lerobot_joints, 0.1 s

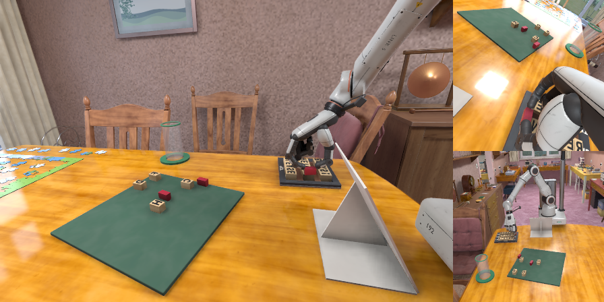R joints 64 22 119 36 53 -114, 369 -339 58, -9 19 -98, 100 2 -8, 16, tips 24 40 155, 26 90 157, 9 64 89, -14 61 79, -31 59 72. Torso joints 578. Base. Camera 471 361 376, 23 -91 -35, -97 -23 -4
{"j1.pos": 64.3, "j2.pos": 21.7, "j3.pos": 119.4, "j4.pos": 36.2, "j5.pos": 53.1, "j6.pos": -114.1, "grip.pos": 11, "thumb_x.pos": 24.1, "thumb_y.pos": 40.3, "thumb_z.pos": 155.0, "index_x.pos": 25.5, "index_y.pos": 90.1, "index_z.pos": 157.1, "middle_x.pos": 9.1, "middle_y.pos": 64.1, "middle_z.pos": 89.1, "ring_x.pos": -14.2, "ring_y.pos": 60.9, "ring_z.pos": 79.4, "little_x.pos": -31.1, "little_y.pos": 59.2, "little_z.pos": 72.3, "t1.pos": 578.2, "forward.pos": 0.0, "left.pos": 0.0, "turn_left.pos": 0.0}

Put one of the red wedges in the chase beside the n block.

{"j1.pos": 64.3, "j2.pos": 23.9, "j3.pos": 118.7, "j4.pos": 36.0, "j5.pos": 52.3, "j6.pos": -114.4, "grip.pos": 0, "thumb_x.pos": 25.3, "thumb_y.pos": 55.3, "thumb_z.pos": 148.9, "index_x.pos": 27.1, "index_y.pos": 76.4, "index_z.pos": 150.9, "middle_x.pos": 9.1, "middle_y.pos": 63.6, "middle_z.pos": 89.5, "ring_x.pos": -14.6, "ring_y.pos": 61.0, "ring_z.pos": 79.0, "little_x.pos": -30.1, "little_y.pos": 58.3, "little_z.pos": 72.9, "t1.pos": 578.2, "forward.pos": -0.2, "left.pos": 0.0, "turn_left.pos": 0.0}
